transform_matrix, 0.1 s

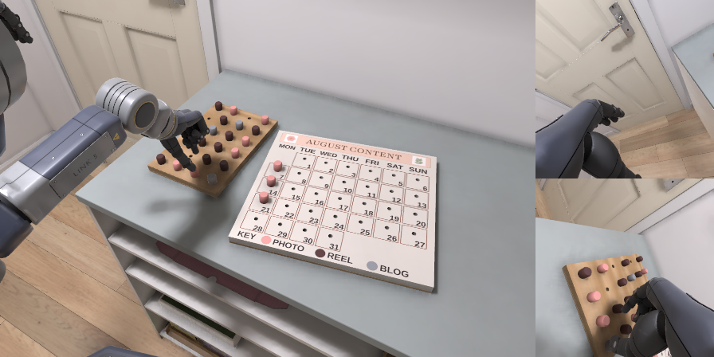R 457 -185 833, 6 -28 -96, 97 23 0, 21, tips 15 21 124, 15 72 126, 7 43 74, -10 42 64, -22 40 59. L 514 208 1006, 0 0 -100, -100 0 0, 96, tips 15 12 123, 21 -106 124, 4 -106 125, -13 -107 122, -28 -104 102. Base. Camera -80 -486 1353, 69 18 -70, 23 -97 -3
right matrix: -0.218 0.974 0.064 0.457 0.931 0.227 -0.284 -0.185 -0.291 -0.002 -0.957 0.833; gripper: 0.021; thumb: 0.015 0.021 0.124; index: 0.015 0.072 0.126; middle: 0.007 0.043 0.074; ring: -0.010 0.042 0.064; little: -0.022 0.040 0.059
left matrix: 0.000 -1.000 -0.002 0.514 -1.000 0.000 -0.001 0.208 0.001 0.002 -1.000 1.006; gripper: 0.096; thumb: 0.015 0.012 0.123; index: 0.021 -0.106 0.124; middle: 0.004 -0.106 0.125; ring: -0.013 -0.107 0.122; little: -0.028 -0.104 0.102
base: 0.000 0.000 0.000

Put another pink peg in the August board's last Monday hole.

right matrix: -0.188 0.981 0.057 0.467 0.937 0.196 -0.289 -0.148 -0.295 -0.001 -0.956 0.828; gripper: 0.022; thumb: 0.015 0.022 0.124; index: 0.015 0.072 0.125; middle: 0.007 0.043 0.075; ring: -0.010 0.041 0.065; little: -0.021 0.040 0.059
left matrix: 0.000 -1.000 -0.002 0.514 -1.000 0.000 0.000 0.208 0.000 0.002 -1.000 1.006
